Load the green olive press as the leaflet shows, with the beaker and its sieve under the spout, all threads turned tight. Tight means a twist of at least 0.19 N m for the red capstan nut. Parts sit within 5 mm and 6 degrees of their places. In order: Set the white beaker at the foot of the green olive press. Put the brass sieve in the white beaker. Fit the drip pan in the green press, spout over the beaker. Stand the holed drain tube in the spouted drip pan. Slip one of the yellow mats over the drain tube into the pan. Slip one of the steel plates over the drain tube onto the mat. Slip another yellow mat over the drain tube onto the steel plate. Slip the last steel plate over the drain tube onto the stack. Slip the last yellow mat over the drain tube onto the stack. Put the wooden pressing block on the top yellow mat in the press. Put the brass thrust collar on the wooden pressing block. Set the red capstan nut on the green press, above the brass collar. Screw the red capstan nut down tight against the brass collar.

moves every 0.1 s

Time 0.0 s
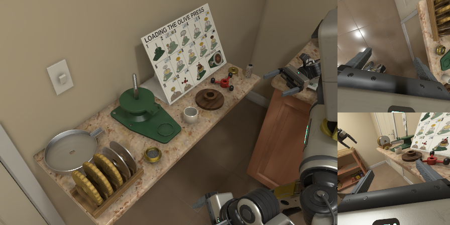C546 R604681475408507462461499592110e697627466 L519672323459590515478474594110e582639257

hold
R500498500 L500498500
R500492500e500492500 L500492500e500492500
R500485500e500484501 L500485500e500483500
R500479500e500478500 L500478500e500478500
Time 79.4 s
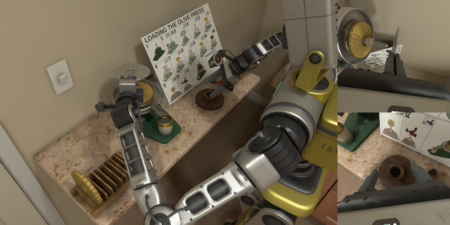C546 R540687476436577500500500600085e637638514 L466643440495515599503401515004e497660324

L502506516505500496500
L501501505
hold
hold
hold
hold
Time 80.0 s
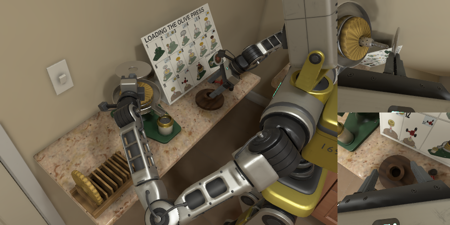C546 R540687476436577500500500600085e637638514 L467645444496512599500401512004e497662328

L501509499502499500500
L501521499
L501528500502500500500
L500528500
L501525500
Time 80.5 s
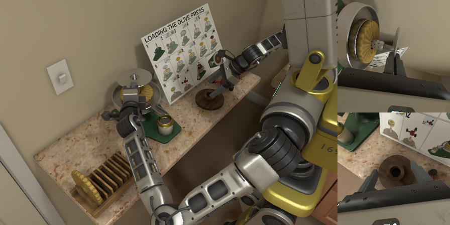C546 R540687476436577500500500600085e637638514 L467655444495510599500401510004e501668327

L501519500
L500515500
L500515500
L500515500
L500513501
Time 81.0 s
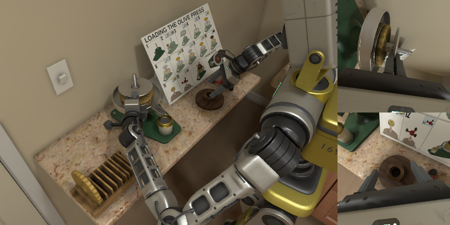C546 R540687476436577500500500600085e637638514 L467666444495510599500401510004e505673328

L501508500
L501502500
hold
hold
L500499500500500500510
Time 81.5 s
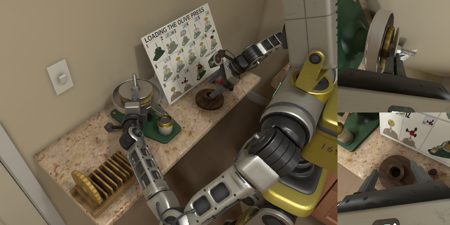C546 R540687476436577500500500600085e637638514 L467669444495510599500401510004e506674328

L500499500500500500506
hold
hold
L501500498
L501499490
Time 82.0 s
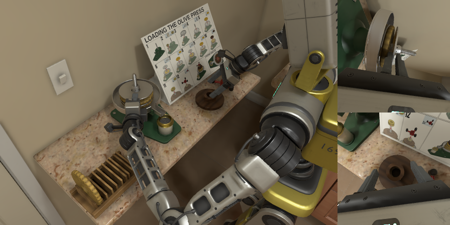C546 R540687476436577500500500600085e637638514 L467669444495511599500401511010e506674328

L501495481
L501486479
L500476481
L498470479496501503500
L496469475491502506500
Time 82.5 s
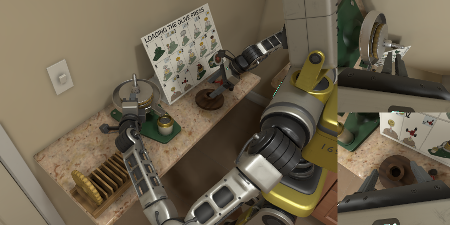C546 R540687476436577500500500600085e637638514 L467659434495512599501401513010e505667318

L494479470488502509500
L493492467486502511516
L492500466485503511500
L491502466485503511500
L491503466485503511500
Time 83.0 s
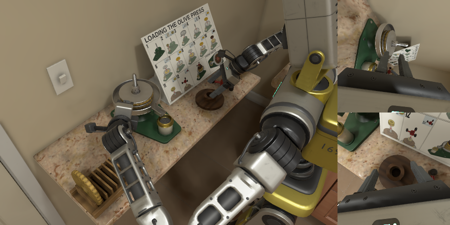C546 R540687476436577500500501600085e637638514 L463654414494539592523411540026e504651306

L491503466485503512500
L490503466485502512500
L490503465484502511500
L491503465484503511500
L490502465485503511500
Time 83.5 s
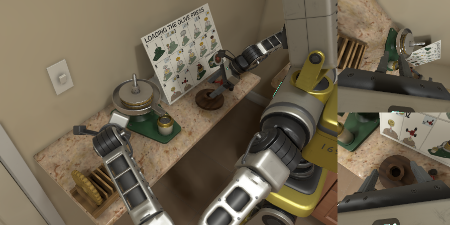C546 R540687476436577500500500600085e637638514 L458656395487562577543433561026e507639297

L490502464485502511500
L490503464485502512500
L490504464485503512500
L490504463484503511500
L489504462484502511500
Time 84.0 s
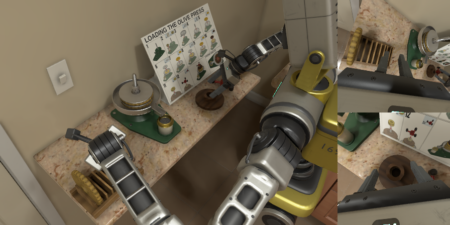C546 R540687476436577500500500600085e637638514 L452657375475578557557464574026e513628291

L489506462485502511500
L489508461485502512500
L489509461485502511500
L490511465487502509500
L492511471490502507500
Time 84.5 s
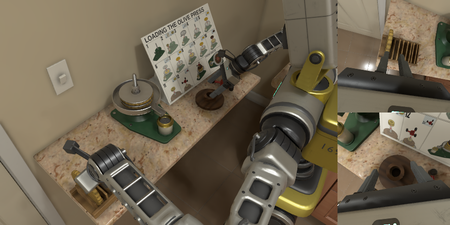C546 R540687476436577500500500600085e637638514 L447662355461584537564496577026e521613286

L495507483494501504500
hold
L500500500
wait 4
L500501500
hold
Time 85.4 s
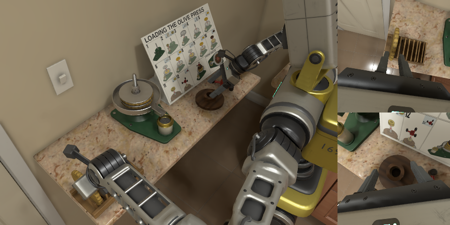C546 R540687476436577500500500600085e637638514 L446663352460585534565500576026e522611286

hold
hold
L497509504
L493518507500499501500
L491521508
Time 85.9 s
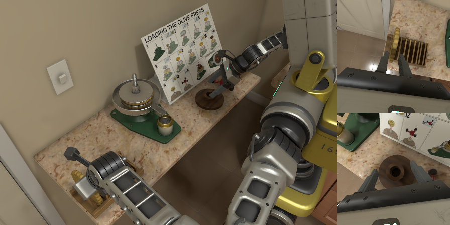C546 R540687476436577500500500600085e637638514 L444669354459585534564500577026e520614286

L492519508
L493516507
L495513505
L497507502
L499502500
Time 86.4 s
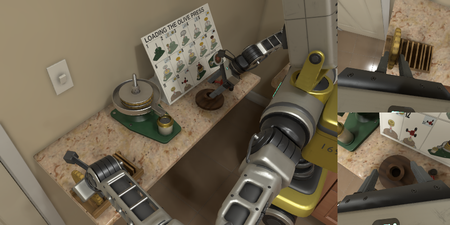C546 R540687476436577500500500600085e637638514 L441675356459584534564500577026e516621288

hold
L501500500501500500474
L500500500
hold
hold
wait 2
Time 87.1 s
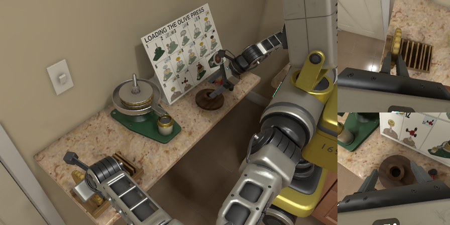C546 R540687476436577500500500600085e637638514 L441675356459584535564500577014e516621288

hold
hold
L500484500
L500467500501500501500
L502455499503500505500
L504451498507500509500
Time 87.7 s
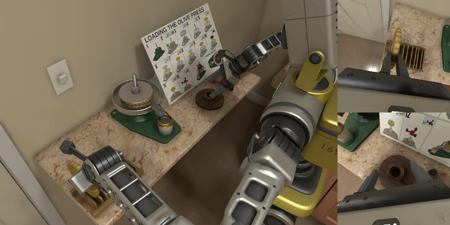C546 R540687476436577500500500600085e637638514 L442661356455581537564500577014e518617287

L505451499511499511500
L506454503514499511500
L507464514516498506500
L509474524517497500500
L510484532517497494500
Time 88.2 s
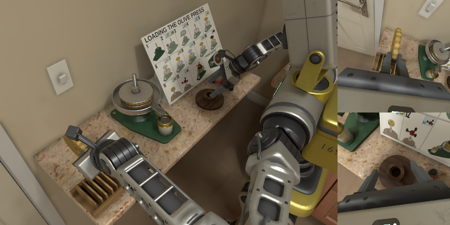C546 R540687476436577500500500600085e637638514 L446641363445563555561485578014e529606284

L510491536516497491500
L511496537515497489500
L511497536515497489500
L511496536516497489500
L511497537516497489500
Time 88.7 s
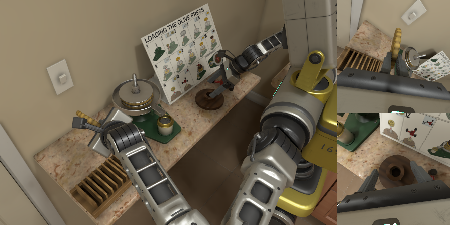C546 R540687476436577500500500600085e637638514 L452639383454555570550451572014e520615286

L511497537515497489500
L511497537515498489500
L511498537516498490500e481535516
L511498537516497490500e482532520
L512498537515497489500e482530523
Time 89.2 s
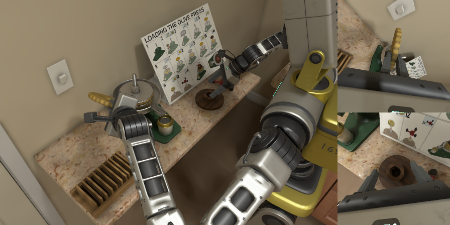C546 R540687476436577500500500600085e637638514 L457638404460542581534424556014e509635295

L512498538515497488500
L512499538516497489500
L513500538516497489500
L513503540515498489500
L514505542515498489500
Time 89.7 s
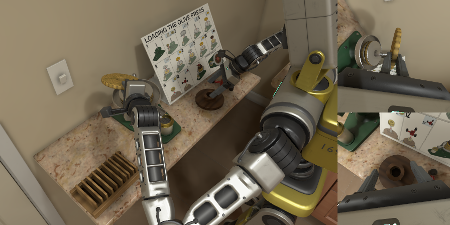C546 R540687476436577500500500600085e637638514 L463638423462527589516408535014e501653310

L514509543515497489500
L515512543515497489500
L513512539513498491500e510538541
L510511530509498493500e511528532
L506506516505499497500e508515518
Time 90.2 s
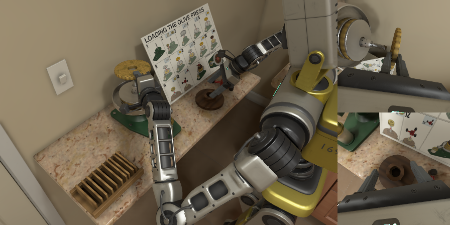C546 R540687476436577500500500600085e637638514 L470644445462512592496401511014e504674333

L502502505e504505505
L500500500501500500500e501500500
hold
hold
L501513499
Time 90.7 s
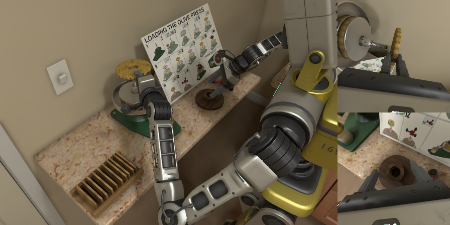C546 R540687476436577500500500600085e637638514 L470645446461511592496401510014e505675334

L501527498
L500531499
L500528500
L500525500e508505493
L500521500e506504494
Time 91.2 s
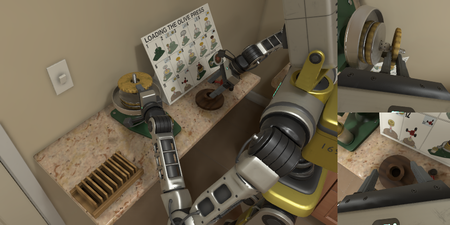C546 R540687476436577500500500600085e637638514 L470661445461511592496401510014e511680330

L499519499e509507498
L500517500e512510501
L500510500e508507501
L500503500500500501500e503503501
Le501501500
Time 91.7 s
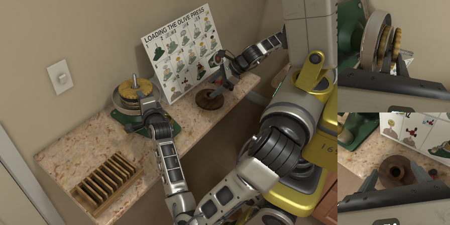C546 R540687476436577500500500600085e637638514 L470667445461511592497401510014e515683330

hold
L501499500500500500510
L501500500500500500505
L500500500
hold
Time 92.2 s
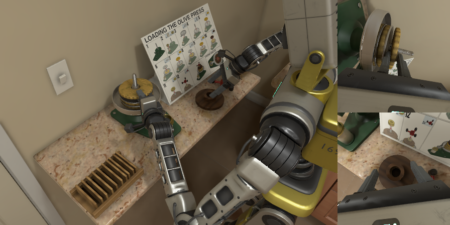C546 R540687476436577500500500600085e637638514 L470666445461511592497401510019e515683330

R500502500 L500500498
R498512499 L504499491
R497522499500501500500 L507496483
R497523499 L507489481
R498519499501500500460 L506480484
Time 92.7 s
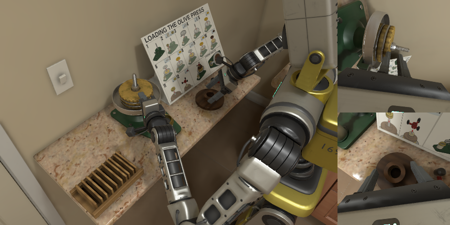C546 R539695476436577500501500600085e635641514 L473663438461511592497401510019e516682325

R499511500501500500460 L504473487496502502500
R500503500500500500460 L502470489492503505500e475472487
R500500500499500500460 L500477489489504508500
R500500500500500500490 L500489490486505509500
R500500500500500500490 L500496490485506509500
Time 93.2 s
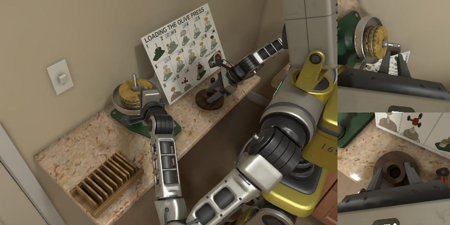C546 R539697476436577501501500600055e634643513 L474652432466524591510405529019e506669318

R500500500500500500490 L499499489485506509540
L499500488485506509540
L499501489485505509540
L498502490486505509519
L498502489486506509500
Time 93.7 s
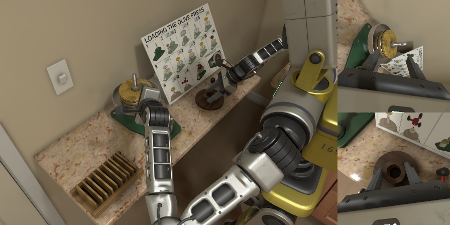C546 R539697476436577501501500600055e634643513 L473652426469543585529419552070e500656313

L498503488485506510500
L498502488485505510500
L498503489485505509500
L498503488485505509500
L497503487485505509500
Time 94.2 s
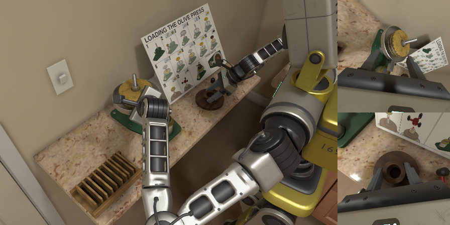C546 R539697476436577501501500600055e634643513 L472654420468560573548444567070e497649313

L497503486485506509500
L497503486485506509500
L497503486486505509500
L497504485486505510500
L496505484485505510500
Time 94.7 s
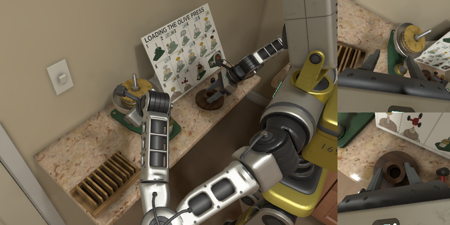C546 R539697476436577501501500600055e634643513 L471656412463573558563474573070e496644313

L496505482485505509500
L496506481486505509500
L496507482488505508500
L497507485490503506500
L498504491494502503500
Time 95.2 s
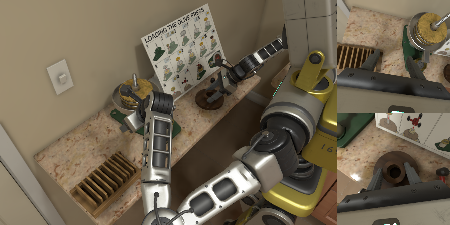C546 R539697476436577501501500600055e634643513 L469659403457578545570498571070e496641311

L499501497
hold
hold
R499484500
R498467500
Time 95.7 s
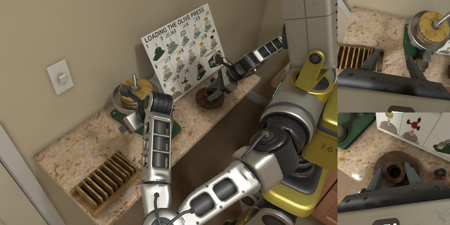C546 R539693476436577501501500600055e634642514 L469659402457579544571500571070e497641311

R495454498
R491450497
R484450496
R478452495e468488506
R471456493500499500500e459488505
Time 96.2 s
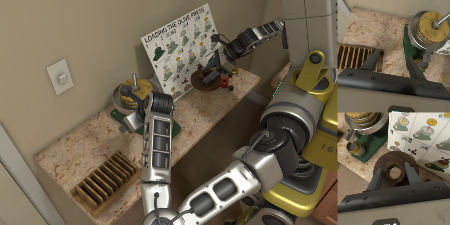C546 R532669474436577501501500600055e625635516 L469659402456579544571500571070e497641311

R465461491e453489503
R460467490500499500500 Le500497499
R456472489
R454476488500499501500
R453479488500499501500
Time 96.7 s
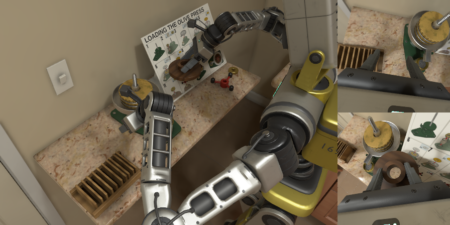C546 R510652468437577499499500600055e598630514 L469659402457579544571500571070e497640310

R452481488500499501500
R451484488500499501500
R450487488500499501500
R449490488500499501500
R449494487
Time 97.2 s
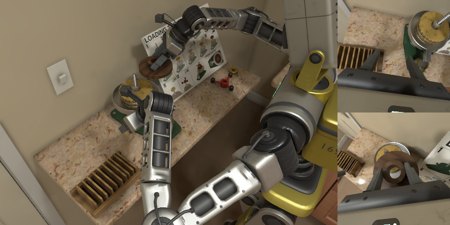C546 R481644461437577498496500600055e574625502 L469659402456579544571500571070e497640310

R450497488500499501500
R457499490
R467502493
R482502497
hold
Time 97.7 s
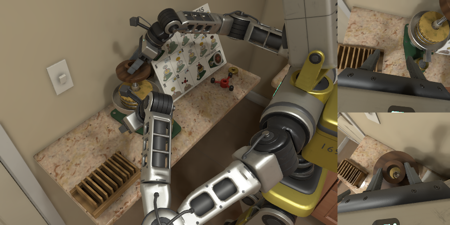C546 R463644456436577497496500600055e560623489 L469659402457579544571500571070e497640310

hold
hold
R500505500
R501510500
R501512500
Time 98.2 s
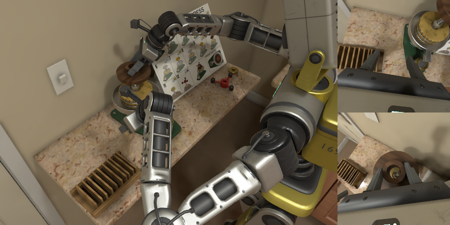C546 R464647456436577497496500600055e561624489 L469659402457579544571500571070e497640310

R501513500
R500518500
R500524501
R501525501
R500521500
